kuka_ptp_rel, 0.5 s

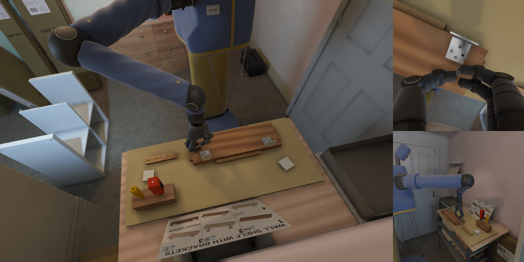R joints 97 46 -118 115 -68 -6 -130, 655 -266 89, 0 0 -100, 30 -95 0, 2, tips 0 -14 158, 15 10 160, -15 10 160. Torso joints 828. Camera 1126 -333 914, -57 7 -82, 22 97 -7

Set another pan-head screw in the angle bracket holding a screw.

PTP_REL {A1 0.53, A2 -0.78, A3 -1.04, A4 -0.56, A5 0.68, A6 0.46, A7 -0.38}
GRIP(0.4)
SET_torso({t1 -3.1})
